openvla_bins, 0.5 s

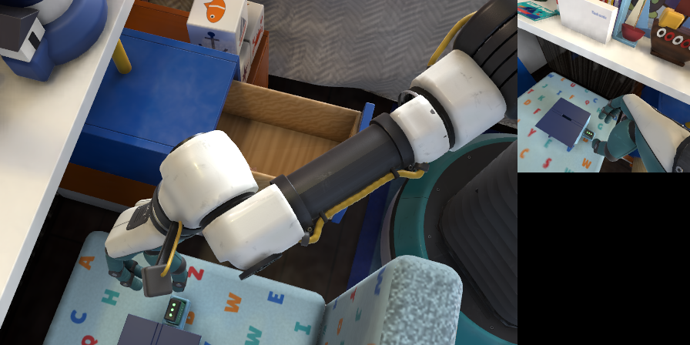R -126 134 652, 13 67 73, -96 -11 27, 38, tips 15 20 124, 24 73 125, 6 73 125, -10 40 66, -21 39 60. Camera 1370, -1 -35 -94

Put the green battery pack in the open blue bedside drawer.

129 141 164 128 128 128 100 128 128 128 128 128 128 128 128 128 128 128 128 128 128 128
